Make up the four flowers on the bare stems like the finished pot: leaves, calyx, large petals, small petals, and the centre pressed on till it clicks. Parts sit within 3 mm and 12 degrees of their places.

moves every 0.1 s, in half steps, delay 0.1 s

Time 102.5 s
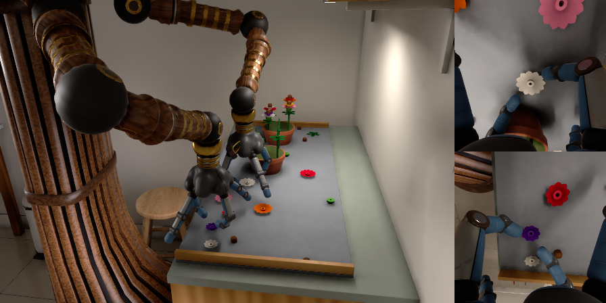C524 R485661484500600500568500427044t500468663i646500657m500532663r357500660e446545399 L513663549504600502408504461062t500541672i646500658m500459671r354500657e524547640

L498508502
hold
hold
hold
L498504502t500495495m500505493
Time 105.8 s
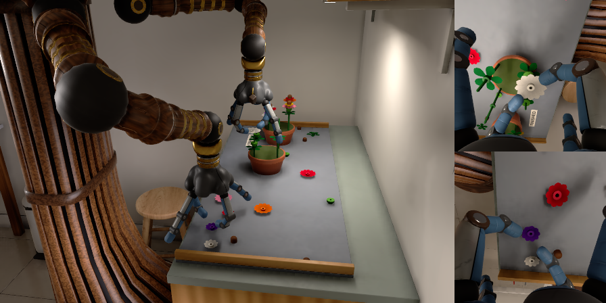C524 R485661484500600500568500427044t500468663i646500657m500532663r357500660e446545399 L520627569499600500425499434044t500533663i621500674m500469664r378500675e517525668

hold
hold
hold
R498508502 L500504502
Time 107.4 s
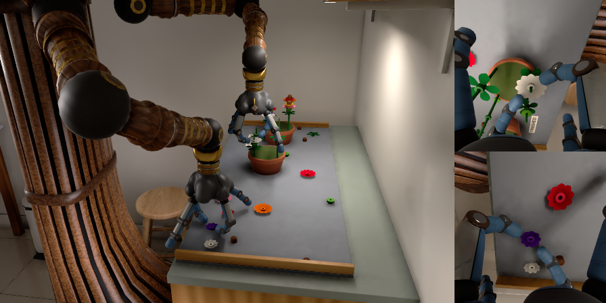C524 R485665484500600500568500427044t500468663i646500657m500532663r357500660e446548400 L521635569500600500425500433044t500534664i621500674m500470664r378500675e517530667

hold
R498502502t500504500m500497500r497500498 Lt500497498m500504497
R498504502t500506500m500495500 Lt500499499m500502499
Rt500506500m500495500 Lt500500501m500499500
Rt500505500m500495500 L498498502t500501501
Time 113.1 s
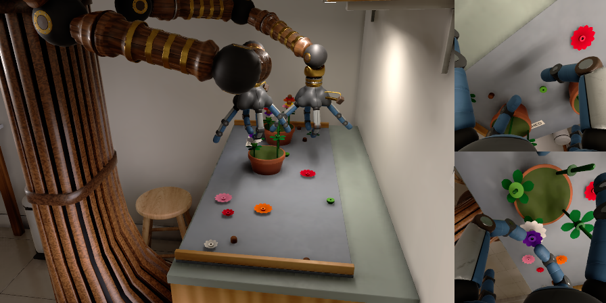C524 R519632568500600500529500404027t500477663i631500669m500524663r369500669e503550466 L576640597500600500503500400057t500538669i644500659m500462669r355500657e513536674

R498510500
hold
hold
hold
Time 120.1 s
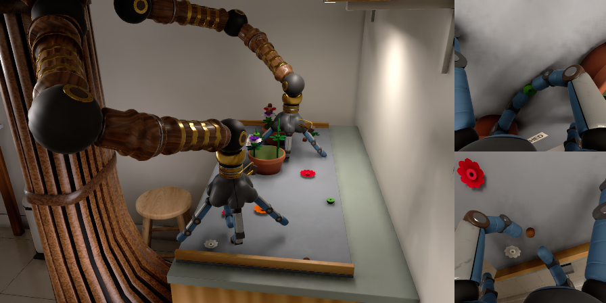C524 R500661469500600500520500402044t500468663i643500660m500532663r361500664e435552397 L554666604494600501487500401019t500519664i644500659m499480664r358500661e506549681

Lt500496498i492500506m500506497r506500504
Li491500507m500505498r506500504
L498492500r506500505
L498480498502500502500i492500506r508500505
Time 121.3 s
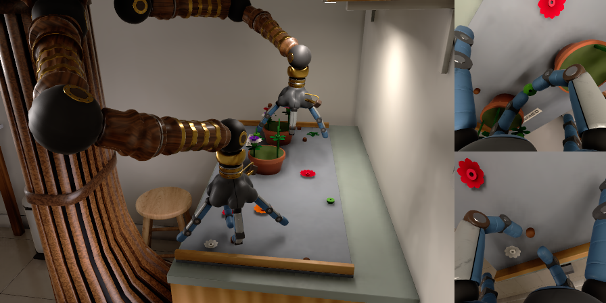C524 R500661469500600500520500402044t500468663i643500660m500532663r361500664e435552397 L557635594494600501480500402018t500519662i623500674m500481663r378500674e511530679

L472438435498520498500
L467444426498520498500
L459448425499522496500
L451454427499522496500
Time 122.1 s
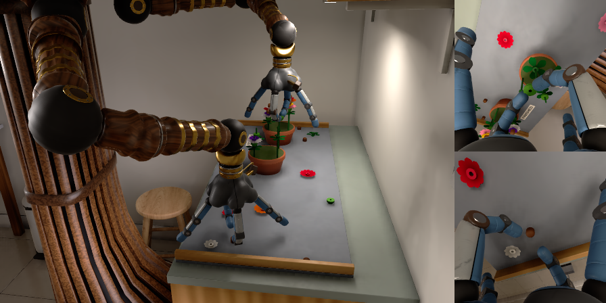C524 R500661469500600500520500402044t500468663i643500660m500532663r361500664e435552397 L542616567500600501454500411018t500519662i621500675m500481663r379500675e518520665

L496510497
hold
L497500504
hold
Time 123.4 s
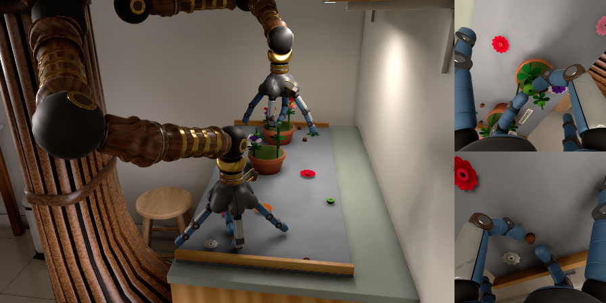C524 R501666469500600500519500402031t500475662i642500661m500525662r354500658e436555398 L540621565499600500454500411018t500519662i621500675m500481663r379500675e519523663

Rt500502499i501500499m500496498r502500502 L498514502
Rt500500501i504500496m500499500r497500497 L498518502
Rt500502499i503500497m500497499r497500498 L498520502
Rt500500501i506500495m500501502r495500496 L498520502
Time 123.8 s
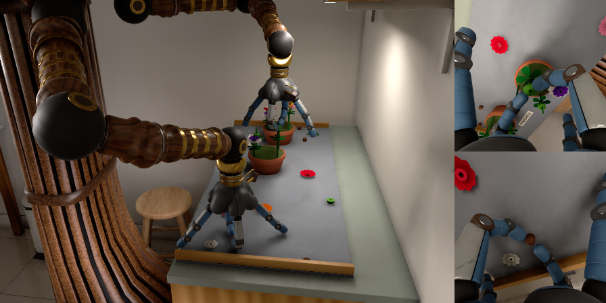C524 R500666469500600500519500402026t500477662i640500663m500522661r358500661e436555398 L540625565499600500454500411018t500519662i621500675m500481663r379500675e519526663

Rt500501500i505500495m500499500r497500497 L498518502e500520500
Rt500500501m500501501r498500498 L498516502500500498500
Ri504500496r498500498 L498512502
Ri505500496r496500496 L498504502
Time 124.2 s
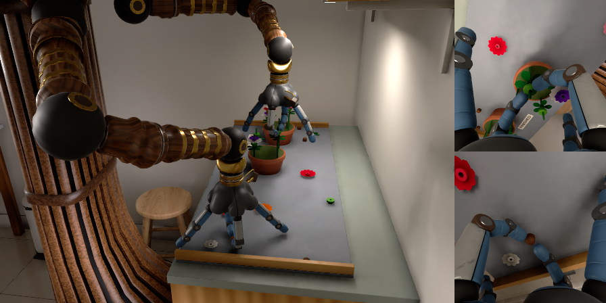C524 R500666469500600500519500402025t500478663i641500662m500522662r357500660e436555398 L540629565500600500454500411018t500519662i621500675m500481663r379500675e519528663

hold
Rr496500496
hold
Rt500503500m500498501r497500497 Lt500498499m501504498
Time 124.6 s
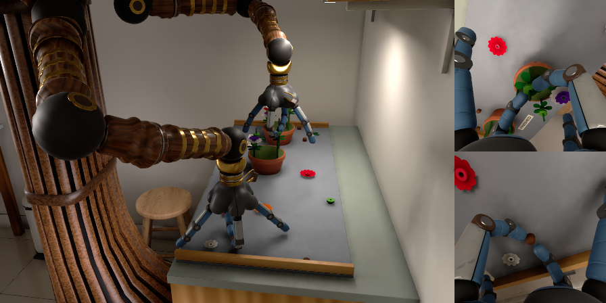C524 R500666469500600500519500402025t500477663i645500658m500522662r357500660e436555398 L540629565500600501454501411018t500518662i621500675m500481663r379500675e519528663

R500500502t500505500m500496501 Lt500499500m500501500
R500502502t500505500m500495500 Lt500501500m500499500
Rt500505500m500494500 Lt500501500m500499500
Rt500505500m500494500 L498498502t500502500m500498500
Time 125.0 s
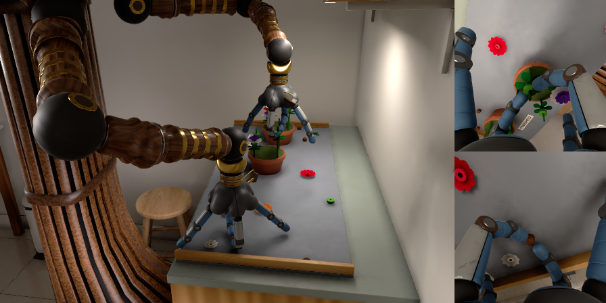C524 R501667469500600500519500402016t500483663i646500658m500518663r358500661e436555398 L540629565500600501454501411020t500519662i621500675m500480663r379500675e519528663

Rt500501499m500499499 L498486502t500503500m500498500
Rt500502498i498500502m500496496r498500498 L497468504t500505500i505500498m500494500r496500498
R498500502t500503497i494500505m500495495r502500502 L496448514500504500500i514500491m500495500r486500491
Ri492500507m500494496r505500504 L492438523500512500500i515500490m500497500r484500489
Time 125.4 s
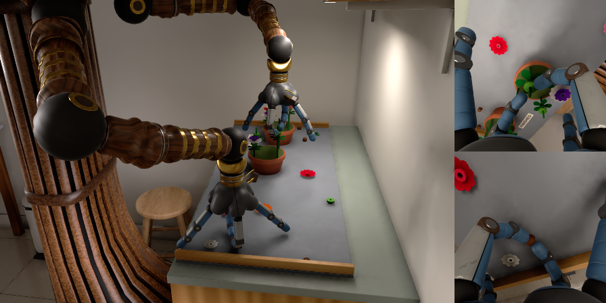C524 R501667469500600500519500402014t500484663i645500659m500517663r359500662e436555398 L540625565500600501453501412028t500524662i625500673m500476663r376500674e519524664

Ri492500506r506500504 L496454538500520500500i516500488r484500489
R498496502i492500506r505500504 L504482549500528502500i512500491r489500492
R498490502i493500505r506500504 L522510554500532502500i508500494r492500494
R499482504t500504498i492500505r507500504 L536530550500534500500i504500497
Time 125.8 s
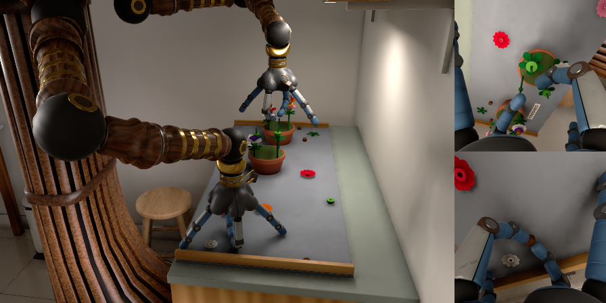C524 R500666469500600500519500402013t500484663i635500667m500516662r365500667e436555398 L541617574500600500438500421031t500525662i643500660m500474663r358500661e515520672

R504474511i493500504r504500502 L551548547500534500500
R509466520500498502500i494500503r505500503 L562558544500530500500i501500499r499500499
R518460541500496502500i494500503r507500504 L566564541500520500500
R526458563500494500500i494500503m500495497e559498526 L572566532500510498500
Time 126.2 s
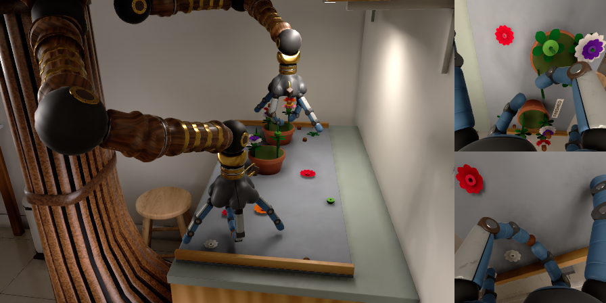C524 R502661471500600500520500402013t500484663i627500671m500516663r371500670e438553398 L552627583499600500423500437031t500525662i645500658m500474663r354500658e513524675

R532454578500494500500e568502533 L580560521500508498500
R531454584500494500500 L587550512500510498500
R528456588500494500500 L591542513500514498500
R527456587 L592538523501516496500
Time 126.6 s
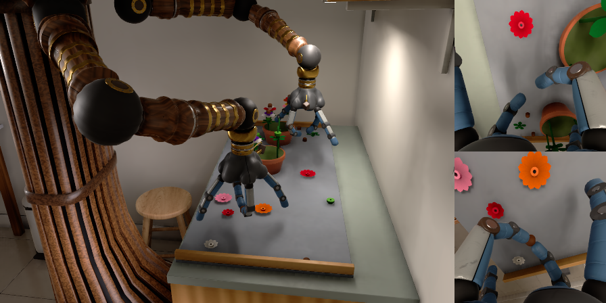C524 R509651487500600500524500403013t500484663i621500674m500516663r378500674e452552404 L570640588499600500417499444031t500525662i646500658m500474663r354500658e516533669

R524456589500496500500 L583534540499512496500
R522458591e570502554 L572532558499508496500
R520458592502496498500e567502559 L558530570
R518460592e567498563 L543524574
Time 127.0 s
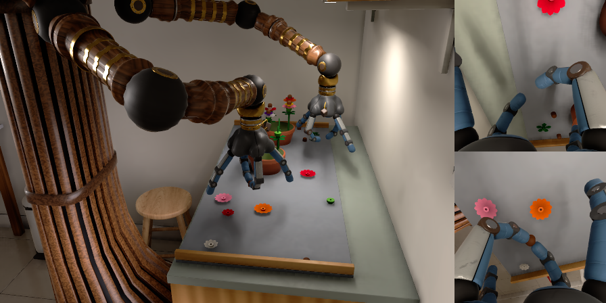C524 R515642506500600499527500404013t500484663i621500674m500516663r378500674e469550416 L589649596499600500412499452031t500525662i646500658m500474663r354500658e518540663

R516460592500498500500e566496567 L527516573500494498500
R514460591500496500500e563498573 L513510573500486498500
R511462593 L501504585502476498500
R509464593 L492502598502470498500
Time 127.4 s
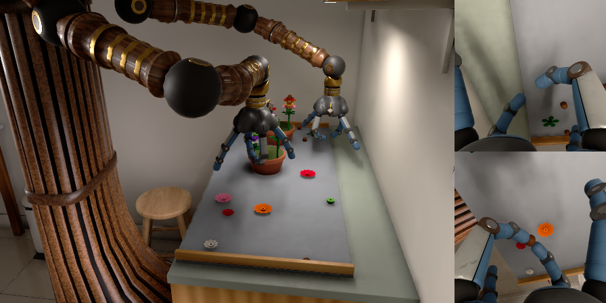C524 R520632530500600500530500405013t500484663i621500674m500516663r378500674e487549434 L596654615500600500416500446031t500525662i646500658m500474663r354500658e514543670

R505466594500496500500 L487502603500468498500
R501470595t500504497m500496498r501500500 L486504603500470500500
R499474597502496498500 L484508603500472500500e467516543
R497482593502496498500 L482514598500472500500
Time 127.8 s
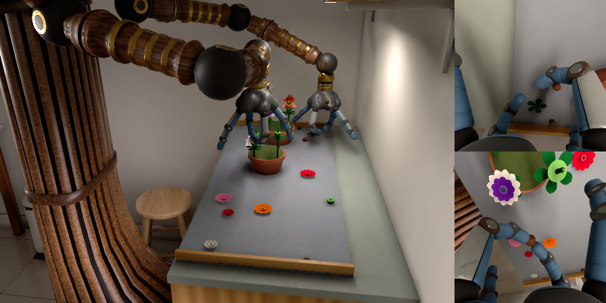C524 R521626548499600499531499405013t500484663i621500674m500517663r378500674e496546448 L594655635500600500429500430031t500525662i646500658m500474663r354500658e508543680

R495498580502494500500 L484518587500474500500
R494512564e518518562 L487518569500478500500
R494520536502498498500 L491516545502484500500
R496520512 L494512523502490500500
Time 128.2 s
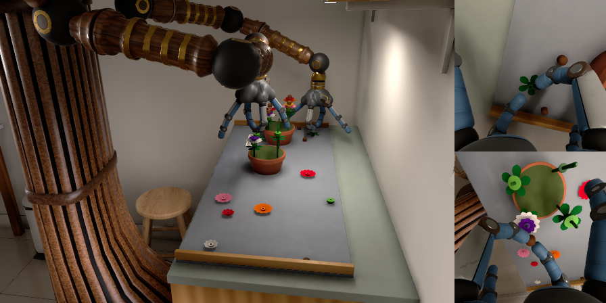C524 R521625567499600499535500406013t500485663i621500674m500517663r379500674e503547465 L592659655500600499444499417031t500525662i646500658m500474663r354500657e501546689

R498510500
R496502497 L498498500
hold
hold
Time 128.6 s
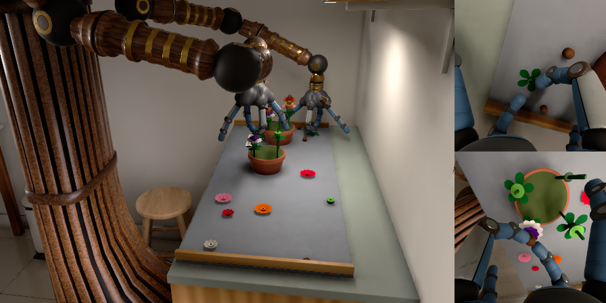C524 R521628569500600500535500406013t500485663i621500674m500517663r379500674e503549466 L591661658500600500448500415031t500525662i646500658m500474663r354500657e500547689

L496498499
hold
R499498496
R497498493
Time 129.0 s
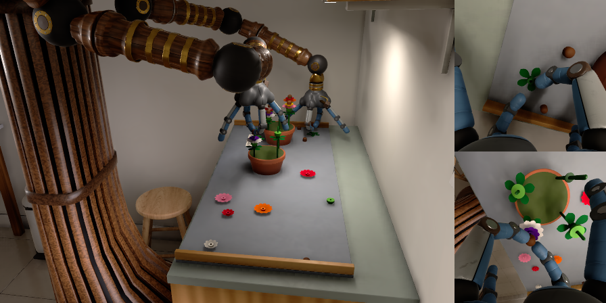C524 R521628569500600500535500406013t500485663i621500674m500517663r379500674e503549466 L591661658500600500448500415031t500525662i646500658m500474663r354500657e500547689

hold
hold
hold
R498504500t500508493i504500498m500488491r496500498 L498508498t500496501m500505500
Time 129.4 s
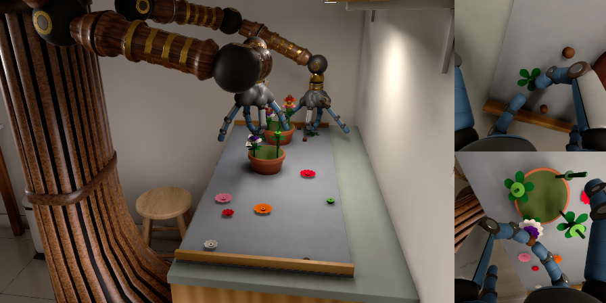C524 R521628568500600500535500406013t500485663i621500674m500517663r379500674e503549466 L591661658500600500448500415031t500525662i646500658m500474663r354500657e500547689

R496508499t500515487m500478482 L497518495t500495497i498500502m500508495r502500502
R496508499t500520482i501500500m500470473r499500500 L497520493t500499500i500500499m500502500r501500500
R496508499i496500502r504500502 L497516495t500497498i499500500m500505497
R496508499i494500503r506500503 L496510497t500491495i497500503m500513492r503500502
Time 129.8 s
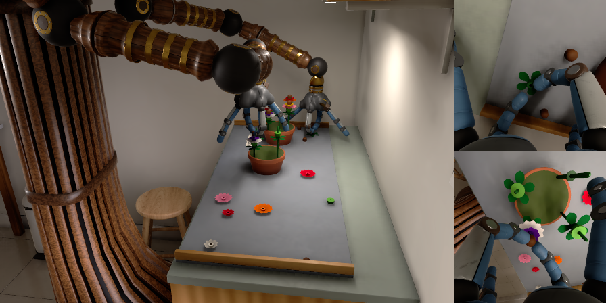C524 R520630569500600500535500406011t500486662i624500673m501516663r376500673e503550466 L591664658500600500448500415022t500521661i645500658m500480661r355500658e501549688

R496506497i494500503m499469472r506500503 L498504498t500499500i503500497m500501500r496500497
R498506498i496500502r504500502 L498500498t500496498i502500498m500507496r497500497
R498508498 Lt500505504i504500496m500492506r492500493
R498510498 Lr495500496
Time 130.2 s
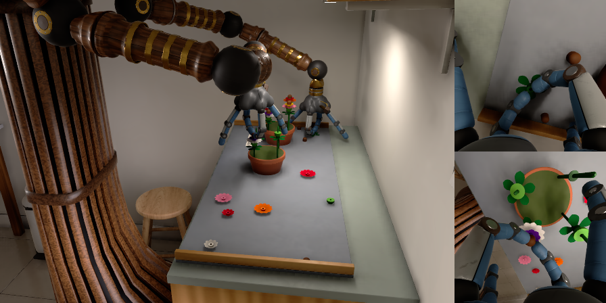C524 R520632569500600500535500406011t500486662i617500676m500516663r382500676e503551466 L591667658500600500448500415010t500516659i643500660m500487658r360500663e501551687

R498514498
R498518498 Lr498500498
R498522498
R496526497t500520484i498500501r502500501
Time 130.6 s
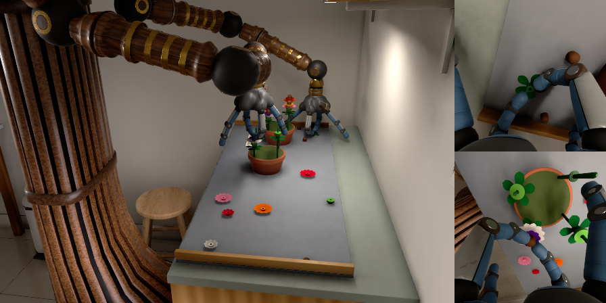C524 R520632569500600500535500406012t500485661i617500677m500517662r383500676e503551466 L591666658500600500448500415022t500521662i646500657m500480663r355500658e501551687

R498528498
R499528496
R497528495
hold
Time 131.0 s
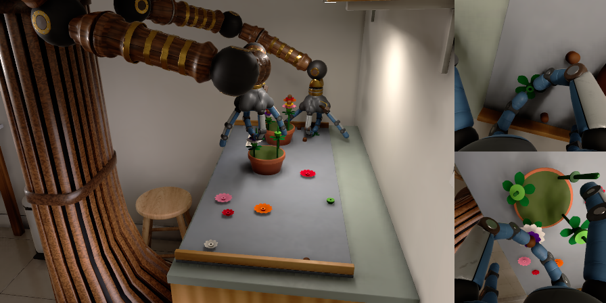C524 R520633569500600501535500406012t500485661i615500677m499517661r384500677e503551466 L591666658500600500448500415022t500521662i646500657m500479663r354500658e501551687

hold
hold
hold
L498496498
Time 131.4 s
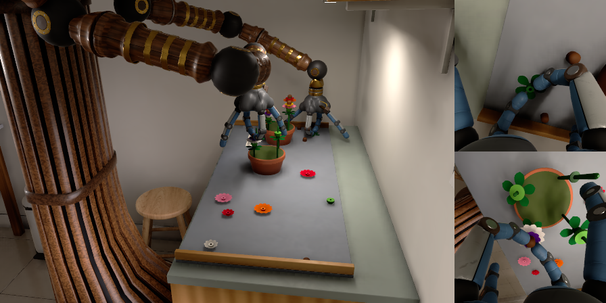C524 R520633569500600501535500406012t500485661i615500677m499517661r385500677e503551466 L591666658500600500448500415022t500521662i646500657m500479663r354500658e501551687

hold
hold
hold
R497520495t500517488i499500500m503473479r502500500
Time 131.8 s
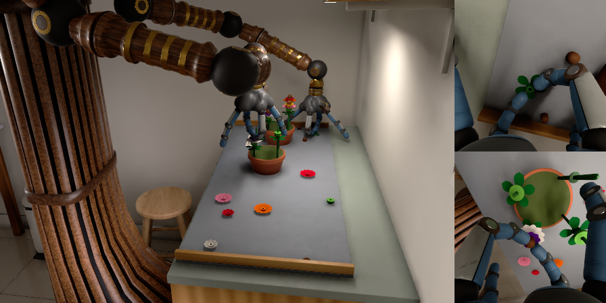C524 R521633569500600501535500406012t500485661i615500677m497517661r385500677e503551466 L591666658500600500448500415022t500521662i646500657m500479663r354500658e501551687

R496512497t500513491i496500501m503478484r504500501
R496504497t500510494i495500502m503483489r504500502 L498496498
R495498495t500506497m503488494
R495496495t500504498i500500501m503492496r500500501
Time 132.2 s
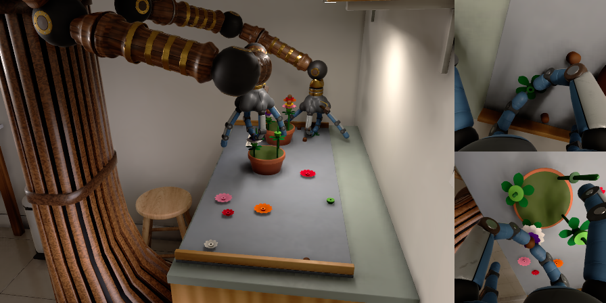C524 R521633569500600500535500406011t500486661i612500678m497516661r388500678e503551466 L591666658500600500448500415022t500521662i646500657m500479663r354500658e501551687

R494496497t500503498i502500499m503494497r498500499
R496496497t500503498i505500498m502495497r496500498
R496496497t500502499i508500496m501496498r493500496
R496494497i510500495m501497498r490500495
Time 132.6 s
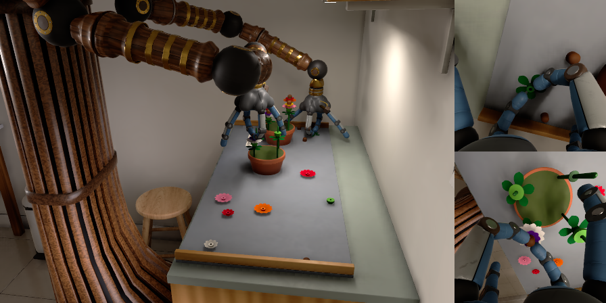C524 R521632569500600500535500406012t500485662i614500678m498516663r386500678e503550466 L591666658500600500448500415022t500521662i646500657m500479663r354500658e501550687

Rt500502499i511500494r489500494
Ri511500494r489500494
Rt500501499i510500494m500498499r490500495
Ri508500495r492500495
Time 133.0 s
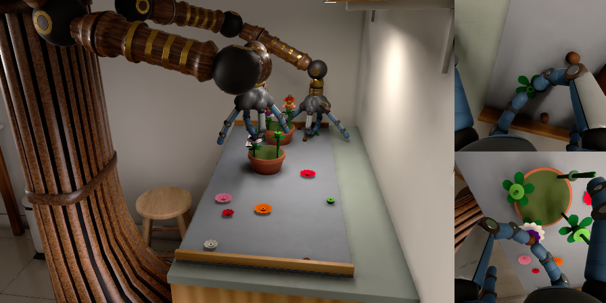C524 R520631569500600500535500406012t500485662i627500671m499516662r373500671e503550466 L591666657500600500448500415022t500521662i646500657m500479663r354500658e501550687

Ri506500496m500499499r494500496
Ri503500498r497500498 Lt500498500m500503500
Rt500501500i499500501m500499500r501500501 L498500498t500495500m500505500
Rt500499500i496500502m500501500r503500502 L496502499m500505500
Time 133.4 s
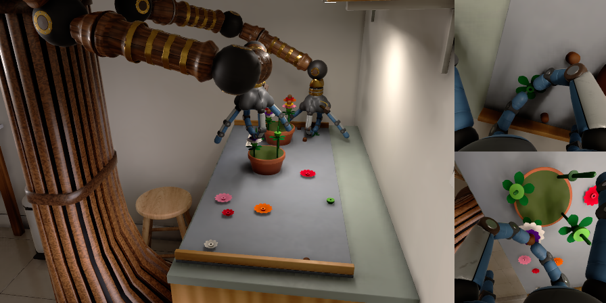C524 R520631569500600500535500406012t500485662i634500667m499516662r366500667e503550466 L591666657500600500448500415021t500520662i646500657m500480663r354500658e501550687

Rt500498500r503500502 L496502499t500495500m500505500
Rt500497500i498500501m500502500 Lt500495500m500505500
Rt500497500m500503500 L498498498t500500501m500505500
R498496500t500495500i503500498m500506500r498500499 Lt500500499i499500501m500502498
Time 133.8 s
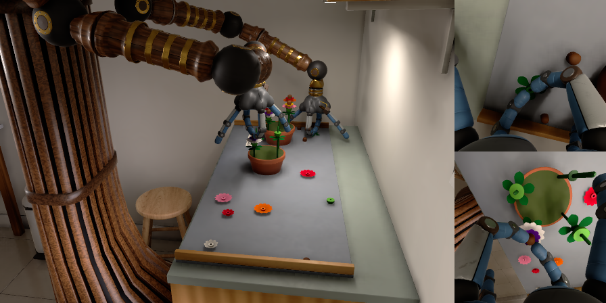C524 R520631569500600500535500406015t500483662i630500669m499517662r368500669e503550466 L591667658500600500448500415009t500514663i646500657m500486663r354500658e501551687

R498482500t500493500i508500495m501508500r492500494 Lt500497497i495500505m500504496r505500504
R499470496i512500492r490500492 Li492500506r507500506
R508466477i511500492r490500492 Li492500506r508500506
R519470455i507500494r493500494e491488466 L496496497i492500506r508500506
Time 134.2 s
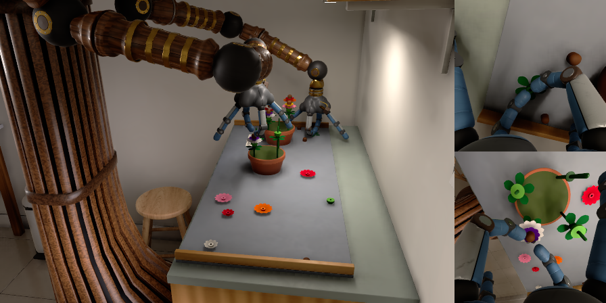C524 R521627568500600500535500406030t500475663i640500663m500525662r360500663e503547464 L591667658500600500448500415008t500514662i639500663m500487662r359500662e501551687

R535488431500498500500e483496453 L496488497i492500506r508500506
R550506417i502500498r498500498e477500442 L496476499500498498500i492500505r508500505
R560520414i502500499e476502446 L491452507500494498500i492500505r508500505
R566528419r499500499e480506460 L483432516500486500500i492500505r508500505
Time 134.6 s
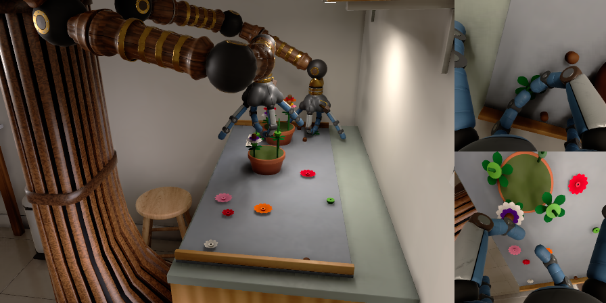C524 R528625555500600500536500407031t500475662i645500658m500526662r355500658e500546454 L591665658500600500448500414008t500514662i631500669m500487662r368500668e500549688

R571532426e484510473 L471420532500478502500i492500504r508500504
R574536433e488514484 L460416546500472502500
R575540435498502498500 L454418557500468500500
R575544437498504498500 L452420561498466500500
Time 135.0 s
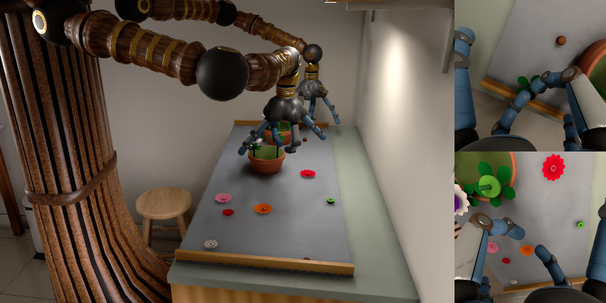C524 R544633538499600500536501407032t500475662i646500658m500526662r354500657e495548447 L585648664500600501462501408008t500514662i621500674m500487662r378500674e494538698

R575548439 L448420559498464502500
R574552441 L447420550500464502500
R574556445 L453412531500468502500
R571558449500496498500 L458406511500474502500
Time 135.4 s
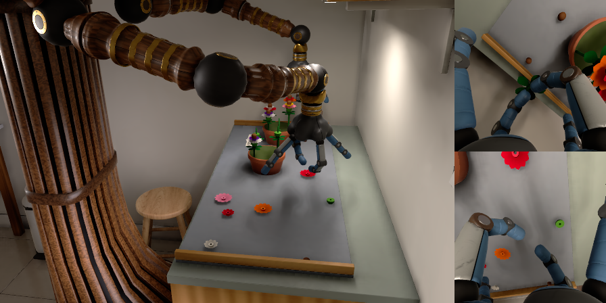C524 R561644525499600500535500406032t500475662i646500658m500526663r354500657e495551447 L575631677501600500488500401008t500514662i621500674m500487662r379500674e480526710

R560558457500494498500 L463420488500478502500
R544556468501494496500 L465440468500482502500
R525544484 L467458440500484502500
R509528493 L468472420500486502500
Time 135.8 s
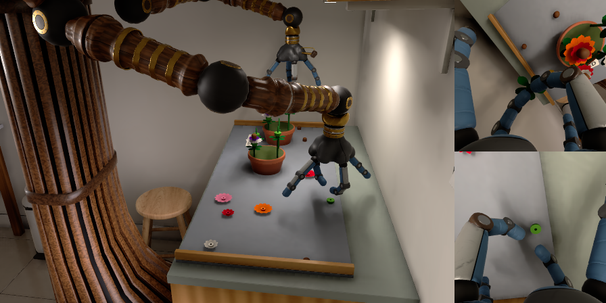C524 R576658515499600500538501408032t500475662i646500658m500526663r354500657e496558454 L566613674501600501507501400008t500514662i621500674m500487662r379500674e473512715

R500514500 L467484404500490502500
L468492396498494500500
L473498392498496500500
L473502392
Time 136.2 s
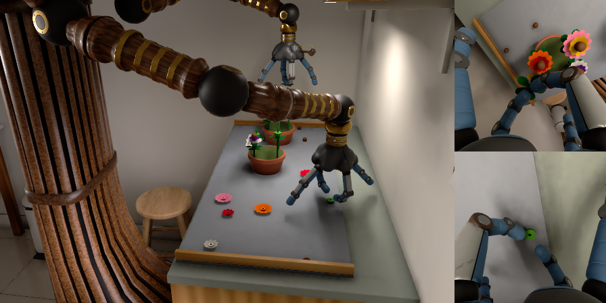C524 R577661514500600500538500408032t500475662i646500658m500526663r354500657e496559455 L560610656501600500514500401008t500514662i621500674m500487662r379500674e476509712

L473504392500498502500e550512467
L475504393
L475500391498496500500
L475496393498494500500
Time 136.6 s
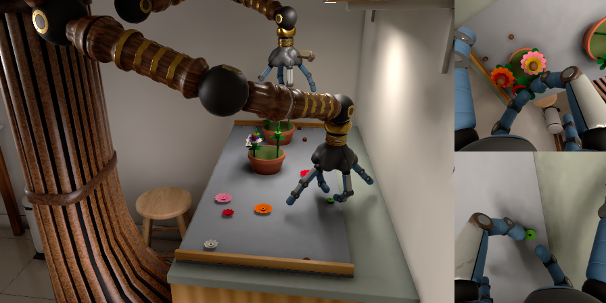C524 R577661515500600500538500408032t500475662i646500658m500526663r354500657e496559455 L554612633500600501516501401008t500514662i621500674m500487662r379500674e486510705

L473498392500494500500
L473500392500496500500
L477506393
L478510395498498500500
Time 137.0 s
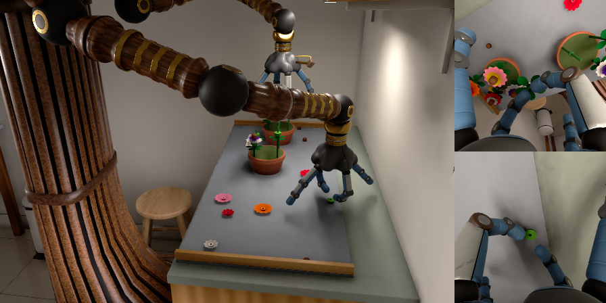C524 R576661515500600500538500408032t500475662i646500658m500526663r354500657e496559455 L548612606500600501521501402008t500514662i621500674m500487662r379500674e501510691

L478516407
L482520424
L488522449
L492518474
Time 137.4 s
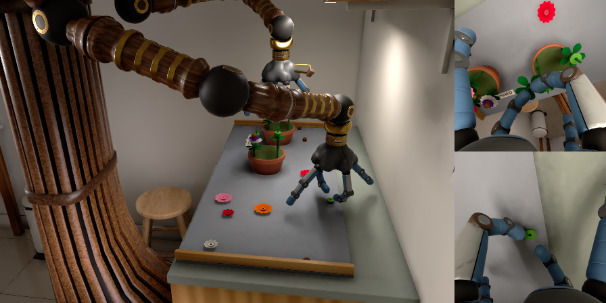C524 R577661515500600500538500408032t500475662i646500658m500526663r354500657e496558455 L545616589500600500521500402008t500514662i621500674m500487662r379500674e508513681

L495510491
hold
hold
hold
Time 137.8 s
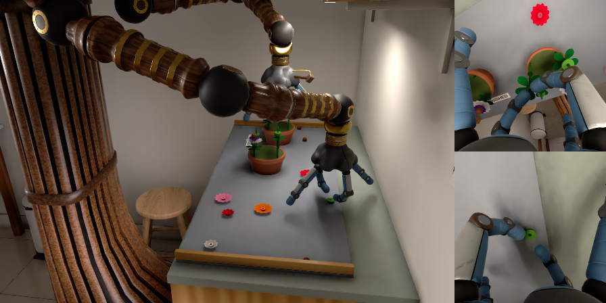C524 R576661515500600500538500408032t500475662i646500658m500526663r354500657e496558455 L544618585500600500521500402008t500514662i621500674m500487662r379500674e510515679

R496508497 L496502497
R496518497 L496506497
R496520499 L498508500
R498514500 L498508500
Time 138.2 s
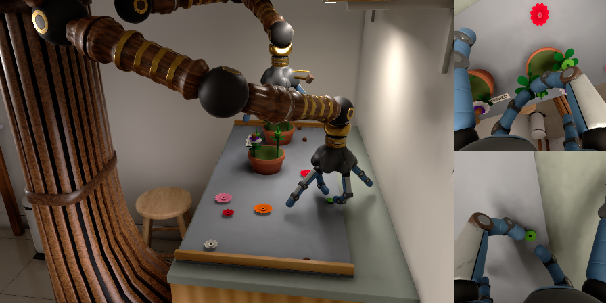C524 R576664514500600500538500408032t500475662i646500658m500526663r354500657e496560456 L544619585501600500521500402008t500514662i621500674m500487662r379500674e511516679

R498510500 L496506499
R498506500 L496506499
L498510500
L498514498
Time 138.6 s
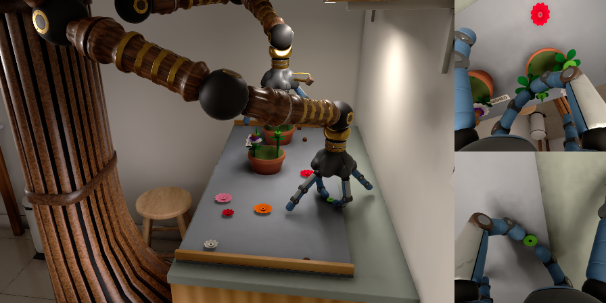C524 R576666515500600500538500408032t500475662i646500658m500526663r354500657e496561456 L544621585500600500521500402008t500514662i621500674m500487662r379500674e511517679

L498518498
L498520500
L498522498
L496522497
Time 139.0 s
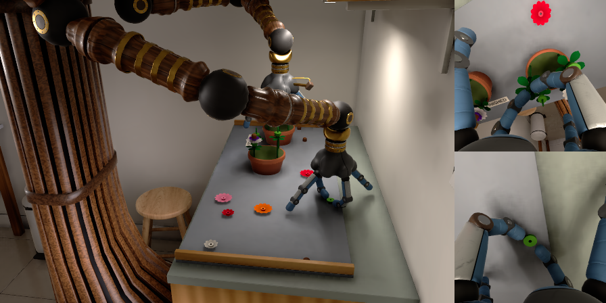C524 R576666515500600500538500408032t500475662i646500658m500526663r354500657e496561456 L544626585500600500521500402008t500514662i621500674m500487662r379500674e511520678

L496520499
L498518500
L498514498
L498510498
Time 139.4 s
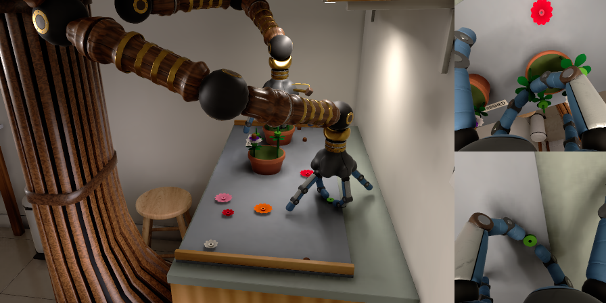C524 R576666515500600500538500408032t500475662i646500658m500526663r354500657e496561456 L544630585500600500521500402008t500514662i621500674m500486662r379500674e512522678

hold
hold
hold
R496502497t500505500m500495500 Lt500499499m500502499
